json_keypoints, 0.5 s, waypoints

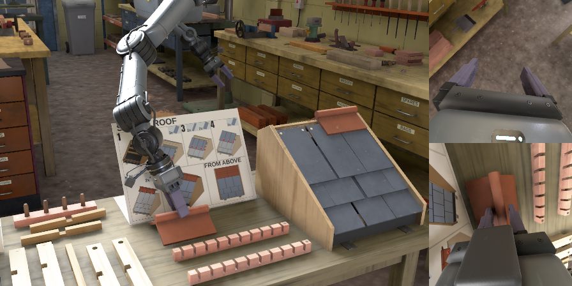R -205 -657 58, 31 -28 -91, 1 -96 30, 36. L 428 382 140, 55 -38 -74, -75 -61 -25, 94. Base. Camera -598 -1732 671, 39 85 -35, 91 -41 1
{"right": {"points": [-242.5, -624.2, 167.0, -205.1, -630.5, 49.8, -204.3, -684.1, 66.3]}, "left": {"points": [361.7, 427.3, 229.6, 384.7, 347.4, 126.0, 470.7, 416.6, 154.5]}, "base": [0.0, 0.0, 0.000]}

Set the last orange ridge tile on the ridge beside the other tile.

{"right": {"points": [-242.3, -625.1, 164.7, -204.9, -647.8, 52.5, -204.6, -667.0, 58.3]}, "left": {"points": [361.6, 427.3, 229.6, 384.7, 347.3, 126.0, 470.7, 416.5, 154.5]}, "base": [-0.1, 0.0, 0.000]}
